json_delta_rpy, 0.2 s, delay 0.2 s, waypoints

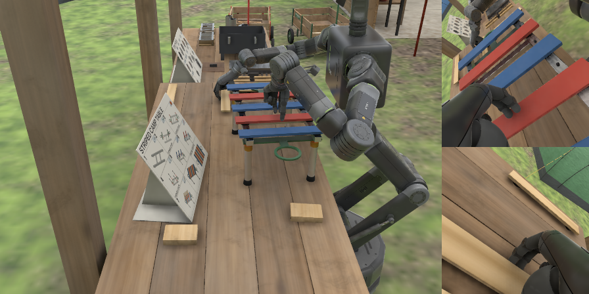R 499 -389 821, 1 0 -100, 100 0 1, 40, tips 15 18 124, 23 73 125, 7 73 125, -9 40 63, -21 39 57. L 314 260 1047, 0 10 -99, -9 99 10, 58, tips 15 -10 124, 24 -83 125, 6 -84 125, -10 -40 66, -22 -39 60. Base. Camera 507 1628 1717, 1 -86 -51, -100 0 -1

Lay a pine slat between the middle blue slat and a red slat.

{"right": {"position": {"x": 0.0, "y": 0.0, "z": 15.0}, "rotation": {"roll": -0.2, "pitch": -0.7, "yaw": 0.5}, "grip": 0.27, "thumb": {"thumb_x": 1.7, "thumb_y": 16.9, "thumb_z": -2.8}, "index": {"index_x": -0.9, "index_y": -7.6, "index_z": -1.0}, "middle": {"middle_x": -0.7, "middle_y": -8.6, "middle_z": -2.0}, "ring": {"ring_x": -0.9, "ring_y": 0.0, "ring_z": -4.8}, "little": {"little_x": 1.0, "little_y": 0.5, "little_z": -2.1}}, "left": {"position": {"x": 0.0, "y": 0.0, "z": 2.0}, "rotation": {"roll": -0.3, "pitch": -0.1, "yaw": -0.3}, "grip": 0.62, "thumb": {"thumb_x": 0.0, "thumb_y": -0.1, "thumb_z": 0.0}, "index": {"index_x": 0.2, "index_y": -1.0, "index_z": 0.2}, "middle": {"middle_x": 0.0, "middle_y": -0.1, "middle_z": -0.2}, "ring": {"ring_x": -0.1, "ring_y": 0.0, "ring_z": -0.1}, "little": {"little_x": 0.3, "little_y": 0.0, "little_z": 0.1}}, "base": {"forward": 0.0, "left": 0.1, "turn_left": 0.0}}
